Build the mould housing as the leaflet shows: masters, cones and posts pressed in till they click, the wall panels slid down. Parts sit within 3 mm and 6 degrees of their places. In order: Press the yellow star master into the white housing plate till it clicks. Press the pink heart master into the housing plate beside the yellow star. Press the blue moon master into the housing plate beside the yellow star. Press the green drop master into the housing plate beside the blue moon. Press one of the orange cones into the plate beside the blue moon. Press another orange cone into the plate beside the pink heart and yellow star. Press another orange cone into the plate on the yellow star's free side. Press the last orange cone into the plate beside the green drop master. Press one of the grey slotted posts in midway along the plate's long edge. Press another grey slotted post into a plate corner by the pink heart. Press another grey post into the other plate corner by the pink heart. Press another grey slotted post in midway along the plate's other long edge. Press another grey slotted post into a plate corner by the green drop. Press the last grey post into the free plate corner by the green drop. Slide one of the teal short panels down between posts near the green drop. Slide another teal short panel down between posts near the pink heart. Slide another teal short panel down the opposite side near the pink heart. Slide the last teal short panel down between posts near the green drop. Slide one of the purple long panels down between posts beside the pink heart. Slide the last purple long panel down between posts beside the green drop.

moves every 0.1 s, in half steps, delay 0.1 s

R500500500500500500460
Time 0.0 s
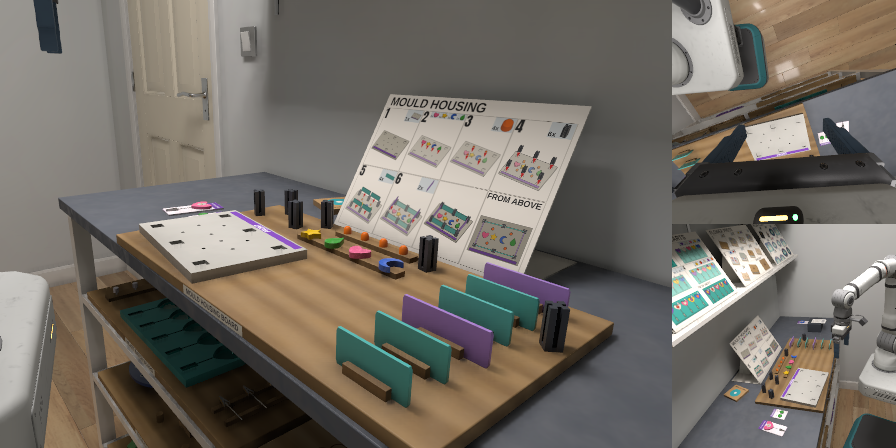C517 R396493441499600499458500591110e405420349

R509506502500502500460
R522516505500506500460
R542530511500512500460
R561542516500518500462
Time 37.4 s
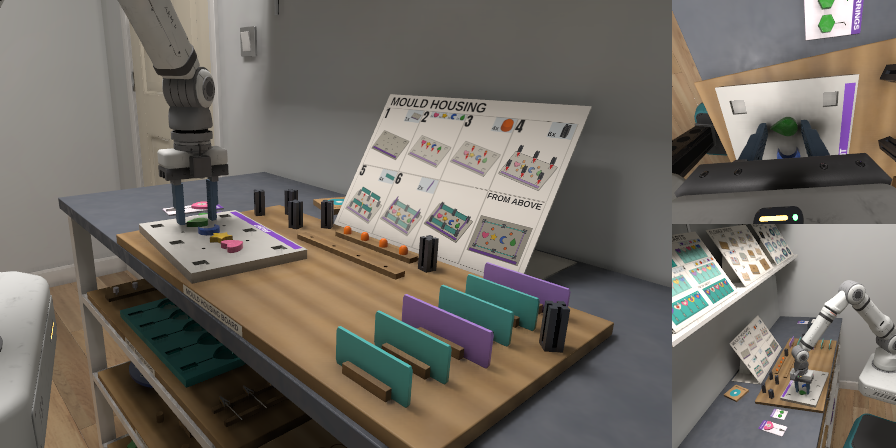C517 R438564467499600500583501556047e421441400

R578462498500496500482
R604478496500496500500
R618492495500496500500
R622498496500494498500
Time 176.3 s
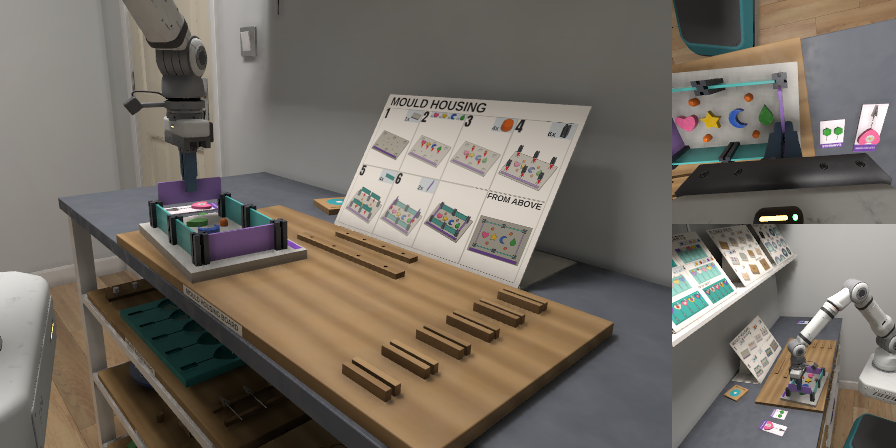C517 R433553474499600500443500582003e418440399

R500540500
R500538500
R500530500
R500518500
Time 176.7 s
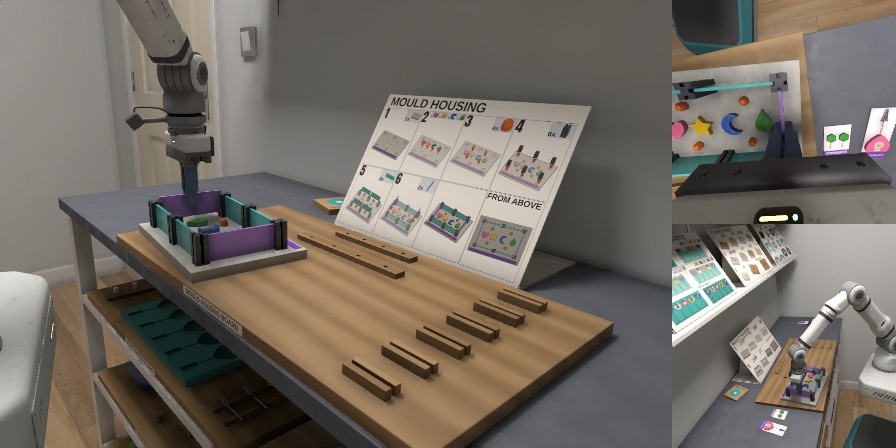C517 R433560474499600500443500582003e419443402

hold
hold
R500500500500500500500
hold
hold
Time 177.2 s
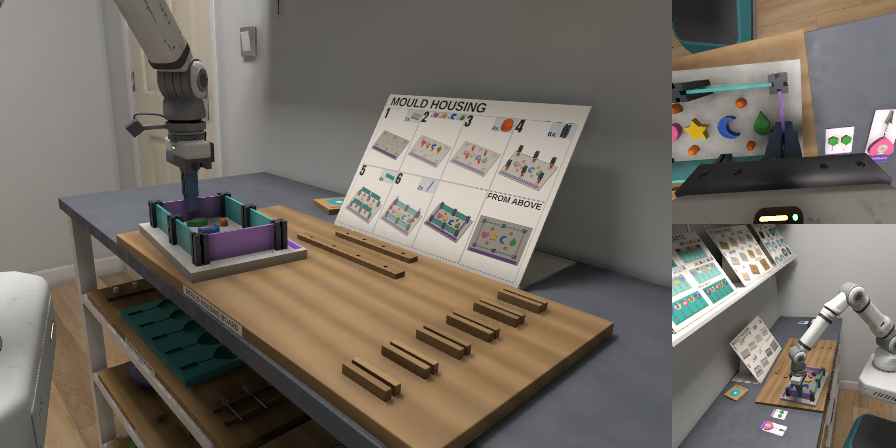C517 R433562474499600500443500582003e419443403

hold
R500500500500500500511
hold
hold
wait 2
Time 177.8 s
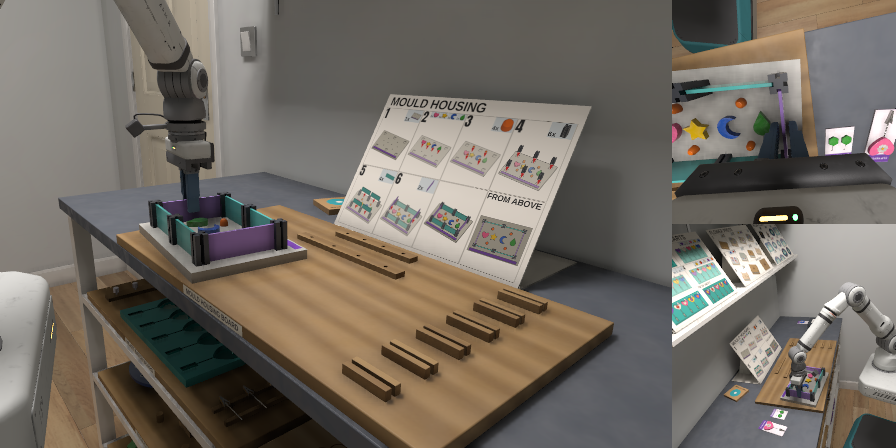C517 R433562474499600500443500582014e419443403

R500488500
R500474500498500500500
R500450498
R500428500500500500540
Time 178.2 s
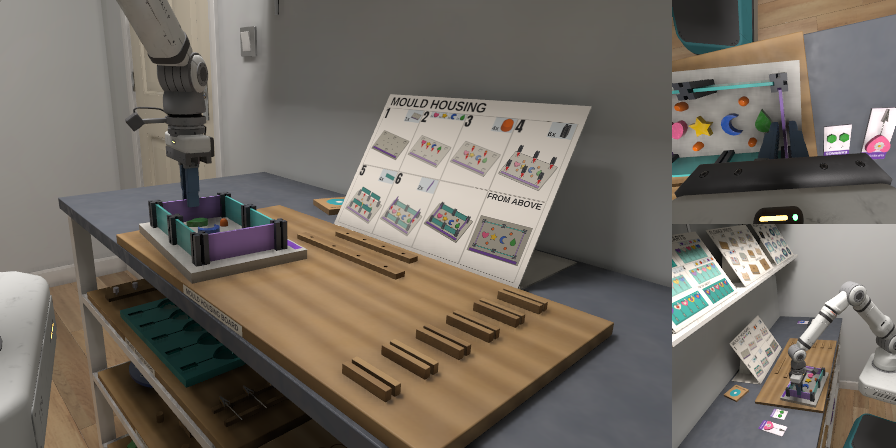C517 R433558474499600499443500582014e419442402

R501408498500500498540
R504396493500500498540
R517398475500500500540
R533412455500500500540
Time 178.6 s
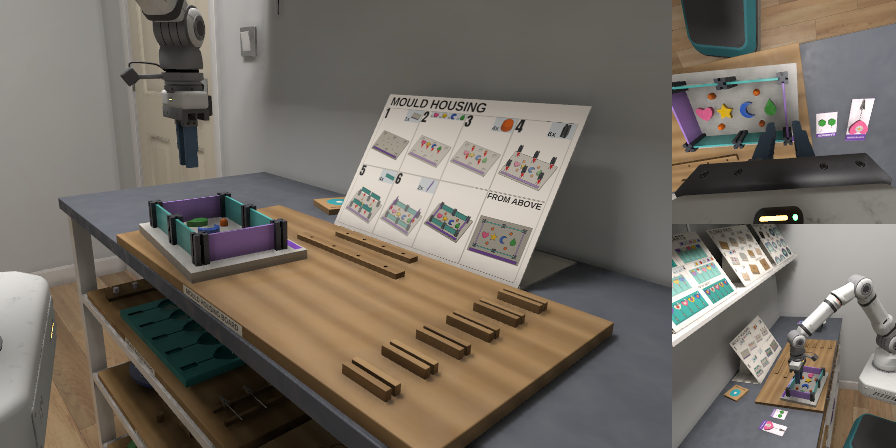C517 R434538473500600500443500582028e417436393

R544442442500500500540
R548474435498500500538
R547496437
R542506445
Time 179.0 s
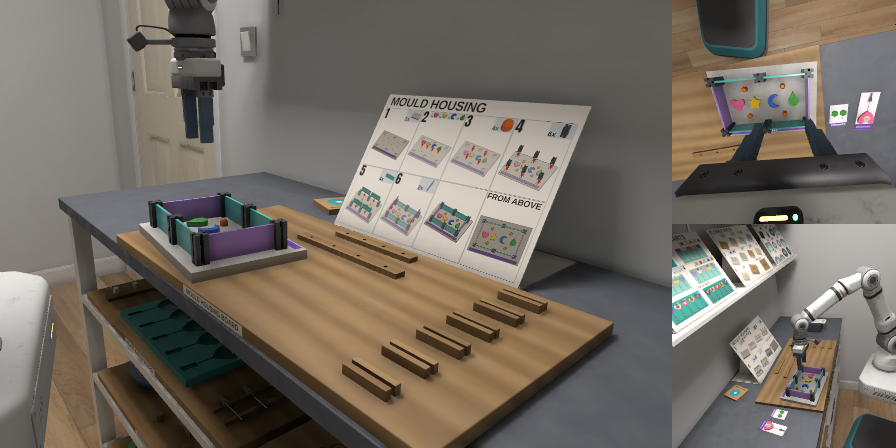C517 R444527460499600499443500582064e418429380

R531512458
R522518470
R511520485
R503518495
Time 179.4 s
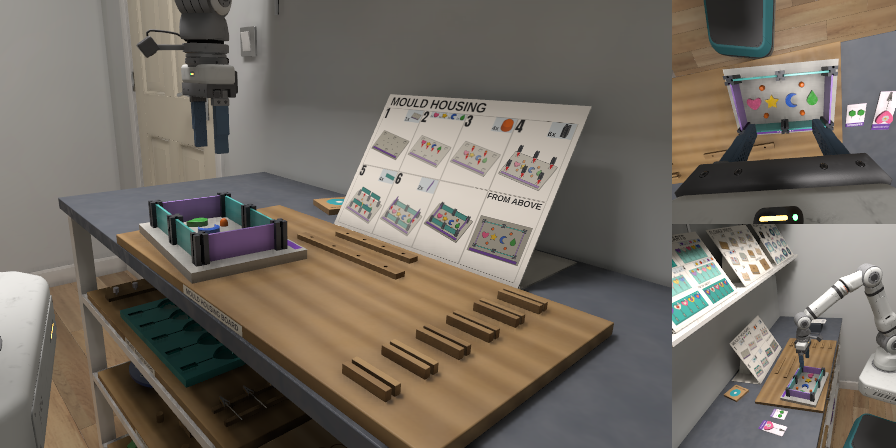C517 R450530452499600499443500582080e420427375

R500510500
hold
R500500500
hold
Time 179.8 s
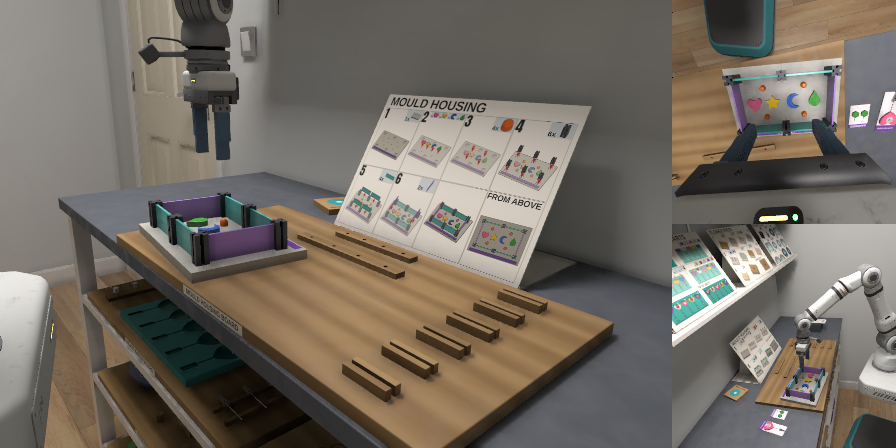C517 R450532452500600499443500582080e420428376

hold
hold
hold
hold
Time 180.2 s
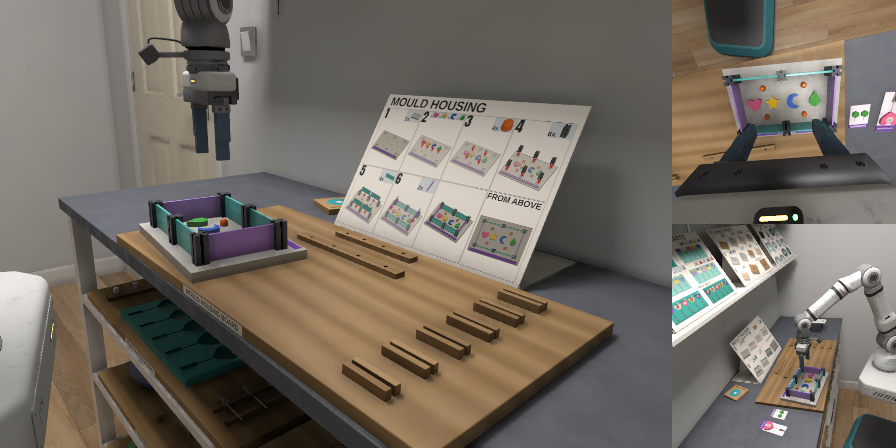C517 R450532452500600499443501582080e420428376

hold
hold
hold
hold
